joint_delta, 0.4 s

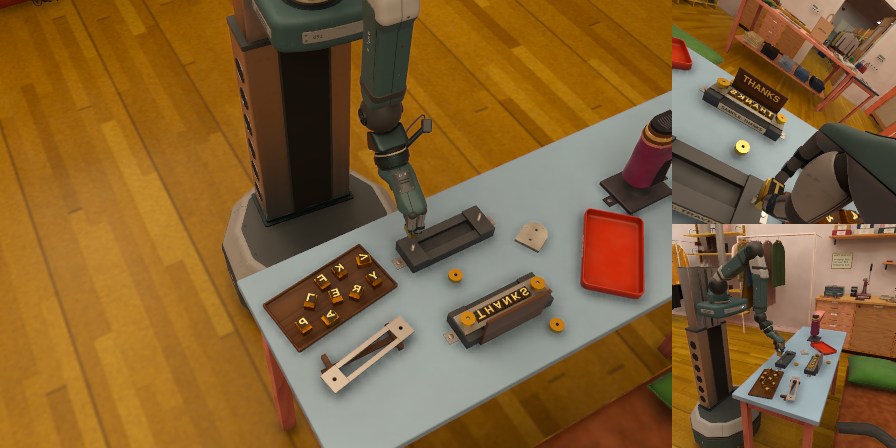R joints -1 50 132 -40 10, 485 32 826, 2 11 -99, 99 -12 0, 7, tips 16 31 124, 15 63 126, 6 44 68. Torso joints 712. Camera 1160 -403 1894, -55 22 -80, 39 92 -1

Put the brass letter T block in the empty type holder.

R437504494502505493t501506498i501494498m500500500
